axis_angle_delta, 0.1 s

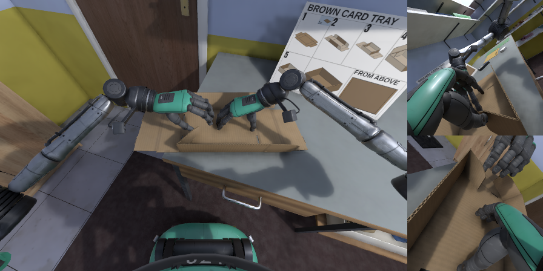R 489 -114 795, 1 3 -100, 8 100 3, 96, tips 15 -12 122, 21 106 124, 4 106 125, -13 107 121, -28 104 102. L 441 13 873, -2 -59 -81, 3 81 -59, 54, tips 15 -13 125, 21 -82 125, 4 -82 125, -13 -83 122, -28 -84 109. Base. Head 0 44. Camera 166 0 1218, 57 0 -83, 0 -100 0

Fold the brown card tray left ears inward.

right position: -0.1 0.1 -0.7; rotation: 0.71 0.65 0.28 0.6; thumb: 0.0 0.5 0.1; index: 0.0 0.0 0.0; middle: 0.1 0.1 0.1; ring: 0.0 -0.1 0.0; little: 0.0 0.0 0.1
left position: -0.2 -0.6 -0.2; rotation: -0.60 0.80 0.05 0.1; gripper: 5.3; thumb: 0.0 -0.1 0.0; index: 0.0 0.0 0.0; middle: 0.0 0.0 0.0; ring: 0.0 0.1 0.0; little: 0.0 0.0 0.0
base: 0.0 0.0 0.0
